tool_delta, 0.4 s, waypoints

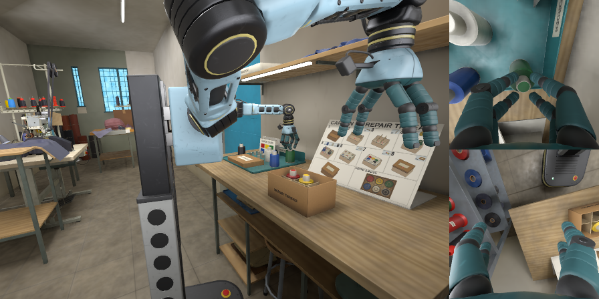R 270 58 359, 0 100 0, -20 0 98, 112, tips 19 -66 131, 19 66 131, -19 66 131, -19 -66 131. L 383 252 1213, 11 99 5, 89 -12 44, 17, tips 19 16 131, 19 -16 131, -19 -16 131, -19 16 131. Base. Camera 354, -1 20 98, 100 5 0

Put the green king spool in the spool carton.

R500500500 L499499508499500500500t500500500i500500500m500500500r500500500 B500500500
